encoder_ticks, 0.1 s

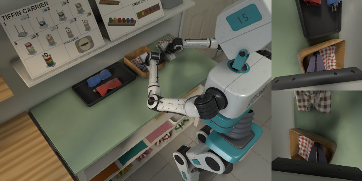R joints 69 23 -75 79 49 -65 -35, 659 -72 809, 54 17 -83, -84 1 -54, 5. L joints 53 10 -46 76 28 -79 -51, 660 57 807, 53 -14 -84, 84 -1 54, 4. Torso joints 290. Base. Camera -235 914 1942, 50 -45 -74, -66 -75 0
2838,2312,1192,2949,2607,1310,1653,5,2650,2164,1524,2916,2368,1147,1467,4,290,0,0,2048

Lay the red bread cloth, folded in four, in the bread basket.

2838,2310,1192,2945,2610,1309,1651,0,2652,2162,1525,2909,2372,1145,1464,1,290,0,0,2048
